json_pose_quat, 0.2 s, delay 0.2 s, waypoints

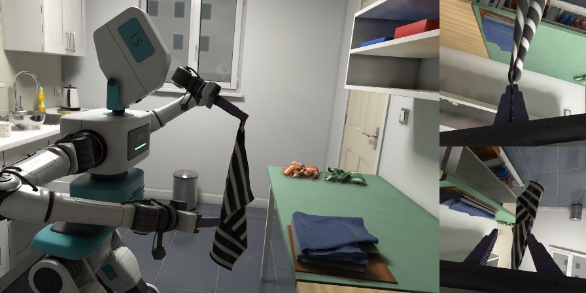R 412 -175 938, 42 85 -31, -90 43 -5, 69. L 485 108 1209, 88 2 -47, -22 90 -37, 3. Base. Camera 552 -1119 1353, -12 97 -20, 99 13 7
{"right": {"position": [0.412, -0.175, 0.938], "rotation": [0.507, -0.446, 0.676, 0.295], "gripper": 0.069}, "left": {"position": [0.485, 0.108, 1.209], "rotation": [0.504, -0.197, 0.834, -0.106], "gripper": 0.003}, "base": [0.000, 0.000, 0.000]}

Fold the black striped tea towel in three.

{"right": {"position": [0.422, -0.170, 0.936], "rotation": [0.504, -0.452, 0.672, 0.299]}, "left": {"position": [0.482, 0.110, 1.211], "rotation": [0.498, -0.153, 0.843, -0.132], "gripper": 0.000}}
